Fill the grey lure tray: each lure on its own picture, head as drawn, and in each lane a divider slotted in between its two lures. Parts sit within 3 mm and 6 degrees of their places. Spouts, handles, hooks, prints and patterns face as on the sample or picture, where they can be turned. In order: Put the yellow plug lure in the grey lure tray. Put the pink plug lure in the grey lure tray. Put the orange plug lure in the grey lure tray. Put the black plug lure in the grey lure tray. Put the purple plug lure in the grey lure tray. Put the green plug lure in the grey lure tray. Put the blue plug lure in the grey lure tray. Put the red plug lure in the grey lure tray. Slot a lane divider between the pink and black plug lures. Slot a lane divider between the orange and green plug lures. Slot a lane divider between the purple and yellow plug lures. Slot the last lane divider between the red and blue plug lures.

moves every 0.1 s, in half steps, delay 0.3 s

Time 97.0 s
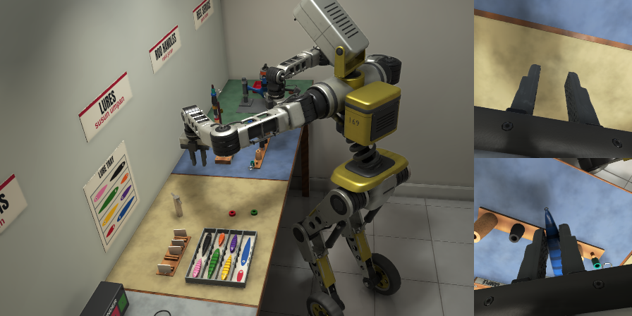C533 R519731664500600500532500405016e573677711 L438742622500600500596500472030e469680556

hold
hold
hold
hold
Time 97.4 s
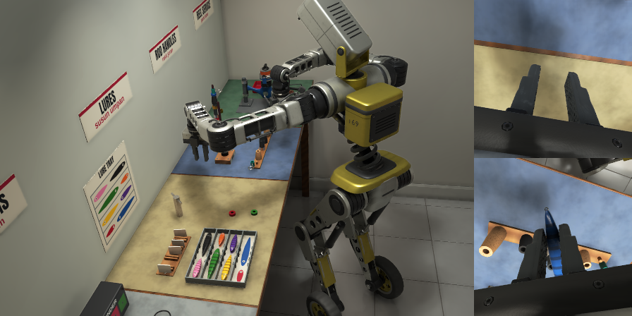C533 R521731665500600500530500404016e578677710 L438742626500600500595500469030e467680560

R514492500500498500500 L501484499500504500500
R528484501500494500500 L507468496500508500500
R554470501500490500500 L527448485500514500500
R575458503500486500500 L551440473500518500500
R589450503500484500500 L577454462500522500500
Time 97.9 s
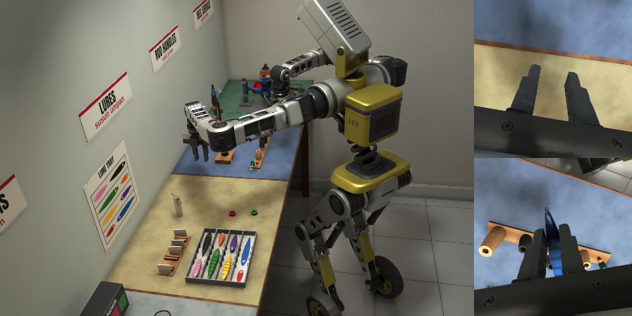C533 R523730665500600500531500405016e579676712 L439740625500600500594500467030e468679559

R592448503499484499500 L594478459500524500500
R595448503499484499500 L602494479499522499500
R595448503499484499500 L606500506499522499500
R590450504500484497500 L603502534499524499500
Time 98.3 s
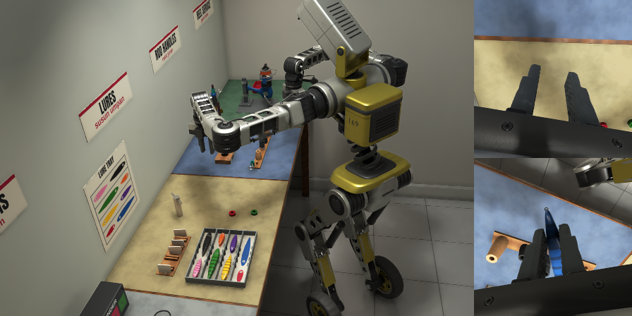C533 R539721666499600500540501409016e591671719 L451730619499600501589501454030e475675549

R583454503500486497500 L597502554500524500500
R562466501501490499500 L589502570501524499500
R540478501500494500500 L584500575500524497500
R520488500499498499500 L579500579499522499500
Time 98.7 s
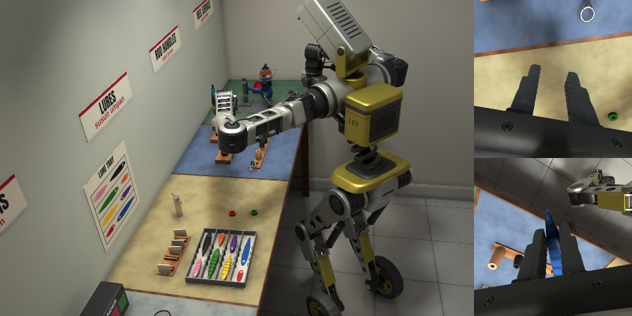C533 R559710667499600500551500414016e603666724 L473729622499600500580500439030e473676552

L575500583500522500500e451534636
L571500588501524499500e468528642
L566500589500524500500e482526645
L566502592500524500500e496526643
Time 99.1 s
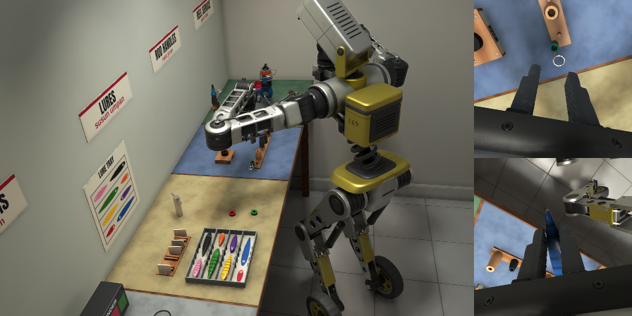C533 R566706667500600500554500416016e607665725 L493730641500600500566500425030e461684577

R500502500 L563500595501524499500e512516636
L559500596501524499500
L556500599501524499500e532492619
L552500600500522500500e536478610
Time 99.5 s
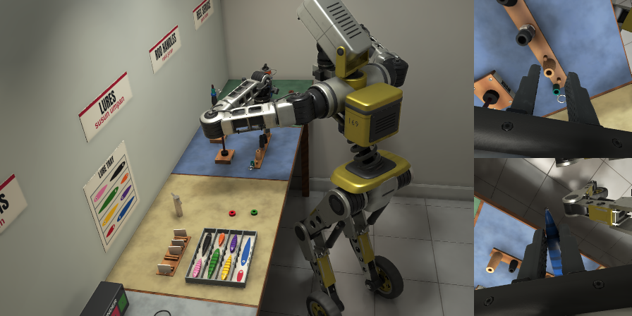C533 R566706667500600500554500416016e607665725 L505730658499600500554500416030e460689608

L548498601500522500500
L546498603501524499500
L545500604503524500500
L541502605503524500500
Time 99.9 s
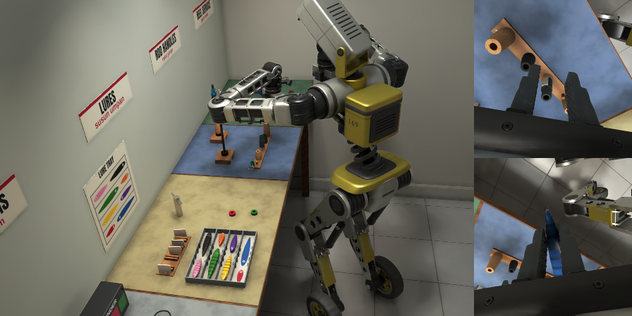C533 R566706667500600500554500416016e607666725 L517730679500600499539499408030e468686632

L540504605501524499500
L538510605501524499500
L536516604503524500500
L535528602503524500500
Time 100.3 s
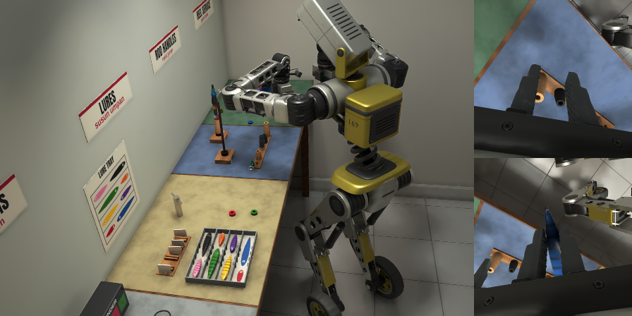C533 R566706667500600500554500416016e607665725 L526730701500600499522499403030e481685650

L534542595501522499500
L528562578501516499500
L519574560503512500500
L509564536503508500500
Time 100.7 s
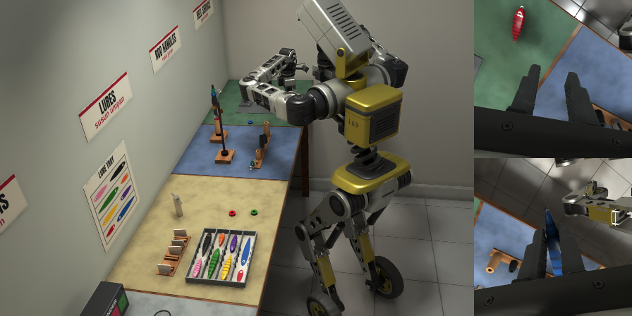C533 R566706667500600500554500416016e607665725 L535734722500600499505499400030e500686663

L503546517503506500500
L499526504
hold
hold
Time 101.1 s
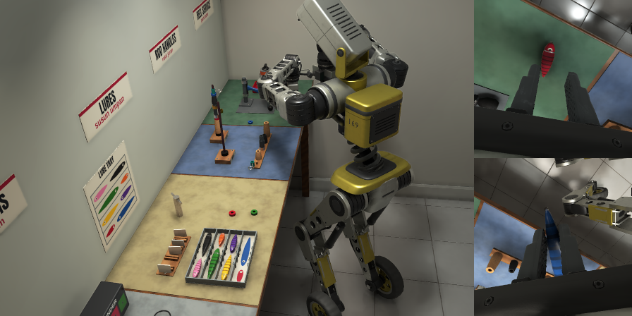C533 R566706667500600500554500416016e607666725 L539747733500600500497500400030e511691667

hold
hold
L496514504499498499500
L493526504499496499500
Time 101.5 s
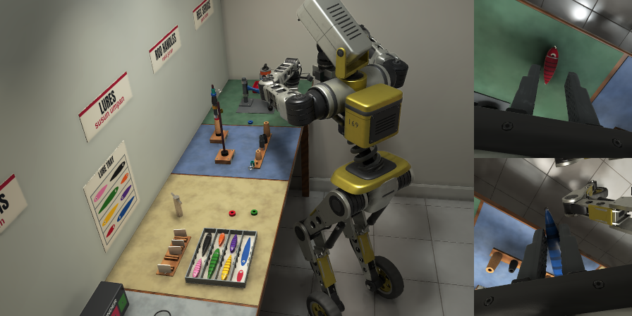C533 R566706667500600500554500416016e607666725 L538750733500600500496500400030e511691667

L494536503
L494536503
L499532501500498500500
L500524500
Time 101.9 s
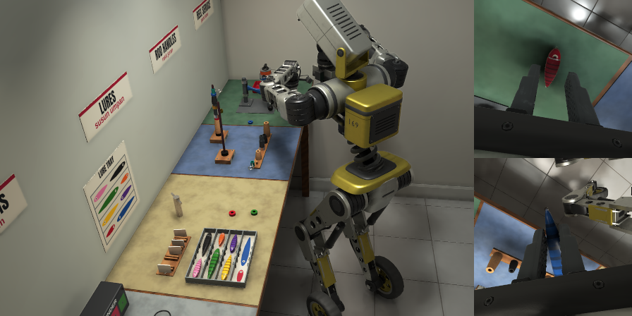C533 R566706667500600500554500416016e607666725 L537754734501600500498500400030e512693667

L500514500
L500508500
hold
hold
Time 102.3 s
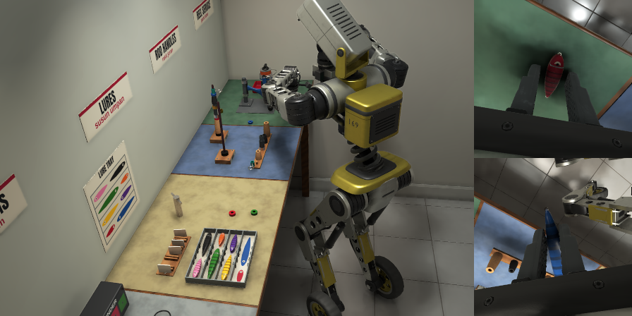C533 R566706667500600500554500416016e607666725 L537760734500600500499500400030e514696666

L500500500500500500481
hold
hold
hold
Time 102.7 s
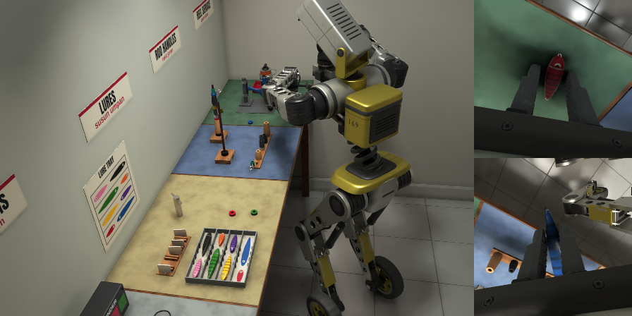C533 R566706667500600500554500416016e607666725 L537760734500600500499500400016e514696666

hold
L501500501500500500493
L501500501500500500504
L500500500
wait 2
